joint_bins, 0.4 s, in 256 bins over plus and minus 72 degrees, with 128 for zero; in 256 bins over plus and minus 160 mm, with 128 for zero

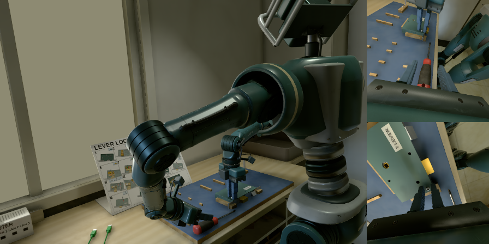R joints 64 6 -102 99 -118 81 20, 302 55 58, 0 0 -100, -98 21 0, 16. L joints 30 81 -83 104 -25 46 -129, 258 255 77, 0 -87 -49, -100 0 0, 50. Torso joints 487. Base. Camera -350 806 550, 76 -62 -19, -64 -77 -7

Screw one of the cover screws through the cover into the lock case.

139 125 117 128 137 117 43 37 128 128 128 128 128 128 128 115 128 128 128 128
